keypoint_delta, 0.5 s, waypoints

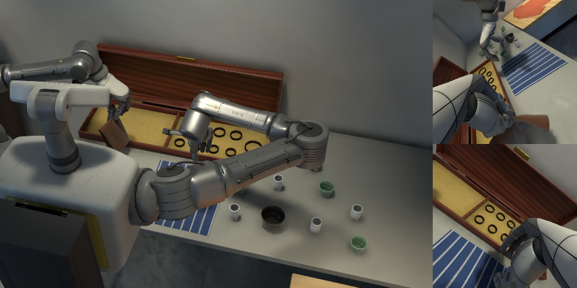R -40 1250 1166, -2 100 -8, 23 9 97, 38, tips 14 23 134, 25 78 136, 6 78 135, -11 78 132. L -315 1187 1282, -14 99 3, -97 -14 19, 0, tips 17 -44 134, 26 -55 136, 5 -51 136, -11 -51 131. Base. Camera 1382, 1 72 70, 100 -2 0

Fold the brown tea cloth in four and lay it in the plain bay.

R500500500499500496501500504t500499500i500500500m500500500r500499500 L491495514496498502496499502t505464482i493524489m500511494r500500500 B500500500
